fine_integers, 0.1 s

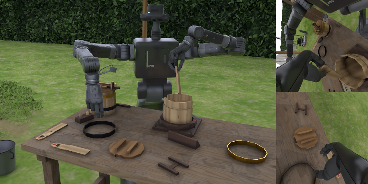R 562 -365 171, -38 4 -93, 92 9 -37, 54, tips 15 12 125, 24 81 125, 6 81 126, -10 40 66, -21 39 59. L 375 55 322, 47 -9 -88, 44 89 14, 4, tips 15 -37 124, 24 -55 126, 6 -56 126, -10 -43 56, -22 -42 51. Base. Camera 1738 -306 638, -95 10 -31, 11 99 0
56190,-36515,17144,-19088,-20679,3327,5410,1524,1204,12472,2352,8114,12532,630,8113,12585,-993,4009,6577,-2110,3899,5941,37499,5462,32236,6474,25600,334,358,1472,-3727,12422,2413,-5549,12583,617,-5621,12553,-994,-4327,5623,-2169,-4171,5051,0,0,0

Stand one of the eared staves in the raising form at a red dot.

57853,-40387,15051,-21112,-19795,2651,5449,1536,1201,12473,2347,8071,12533,627,8100,12585,-996,4008,6582,-2159,3901,5957,38131,9307,31467,5062,27077,412,0,1589,-4845,12038,2285,-4985,12395,581,-5130,12342,-1005,-4348,5618,-2098,-4092,5099,0,4,-1
